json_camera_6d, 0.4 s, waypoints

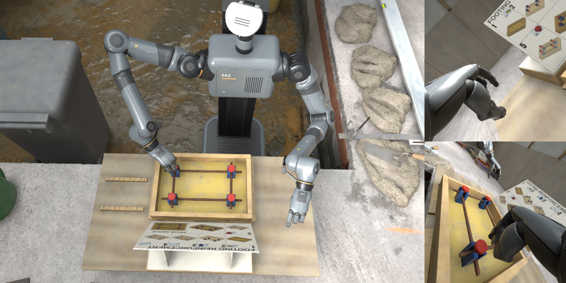R -172 111 1410, 19 59 78, 72 46 -52, 0, tips 24 44 81, 24 48 124, 6 44 75, -13 40 67. L 316 304 1267, -1 76 64, 31 -61 73, 33, tips 16 -12 123, 27 -80 125, 6 -44 75, -13 -40 67. Base. Camera 1609, -1 -45 -89
{"right": {"position": [-0.172, 0.111, 1.410], "rotation": [0.666, -0.666, 0.337, 0.721, 0.456, -0.522], "gripper": 0.000, "thumb": [0.024, 0.044, 0.081], "index": [0.024, 0.048, 0.124], "middle": [0.006, 0.044, 0.075], "ring": [-0.013, 0.040, 0.067]}, "left": {"position": [0.316, 0.304, 1.267], "rotation": [-0.951, -0.204, 0.232, 0.309, -0.612, 0.728], "gripper": 0.033, "thumb": [0.016, -0.012, 0.123], "index": [0.027, -0.080, 0.125], "middle": [0.006, -0.044, 0.075], "ring": [-0.013, -0.040, 0.067]}, "base": [0.000, 0.000, 0.000]}

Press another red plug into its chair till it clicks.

{"right": {"position": [-0.046, 0.170, 1.375], "rotation": [0.664, -0.669, 0.335, 0.720, 0.452, -0.526], "gripper": 0.000, "thumb": [0.024, 0.044, 0.080], "index": [0.024, 0.047, 0.124], "middle": [0.006, 0.043, 0.075], "ring": [-0.013, 0.040, 0.067]}, "left": {"position": [0.317, 0.305, 1.268], "rotation": [-0.951, -0.204, 0.232, 0.309, -0.612, 0.728], "gripper": 0.033, "thumb": [0.017, -0.012, 0.123], "index": [0.027, -0.080, 0.125], "middle": [0.006, -0.044, 0.075], "ring": [-0.013, -0.040, 0.067]}, "base": [0.000, 0.000, 0.000]}
